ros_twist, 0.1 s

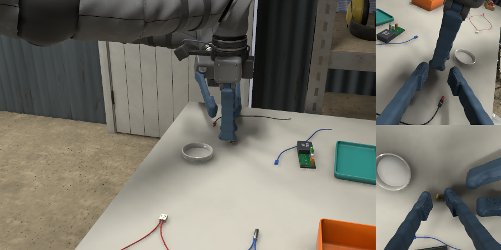R 612 122 30, 2 3 -100, 9 100 3, 22. L 605 187 47, 14 -91 -39, -98 -19 9, 34. Camera 585 -627 398, -7 90 -43, 100 7 -1

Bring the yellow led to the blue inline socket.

right_twist: {linear: {x: -0.007, y: -0.003, z: 0.000}, angular: {x: 0.03, y: 0.02, z: -0.82}}
right_gripper: {position: 0.022}
left_twist: {linear: {x: 0.000, y: 0.000, z: 0.000}, angular: {x: 0.00, y: 0.00, z: 0.00}}
left_gripper: {position: 0.034}
